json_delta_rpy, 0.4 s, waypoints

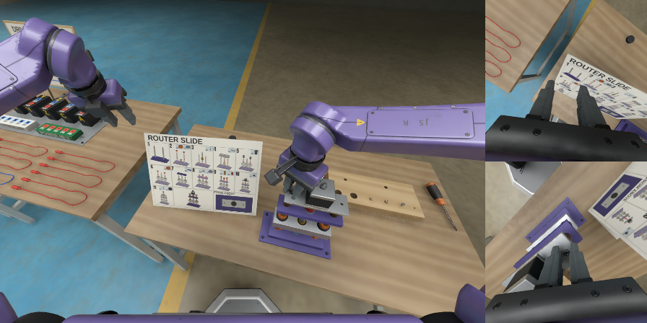R 380 -130 282, 0 0 -100, 70 71 0, 17. L 546 332 383, 34 6 -94, 17 -98 0, 38. Base. Head 0 50. Camera 127 0 702, 64 0 -77, 0 -100 0

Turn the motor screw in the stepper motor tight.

{"right": {"position": {"x": 0.4, "y": -0.3, "z": -0.3}, "rotation": {"roll": -0.1, "pitch": 0.1, "yaw": 61.8}}, "left": {"position": {"x": 0.0, "y": -0.2, "z": 0.0}}, "base": {"forward": -0.1, "left": 0.0, "turn_left": 0.0}}
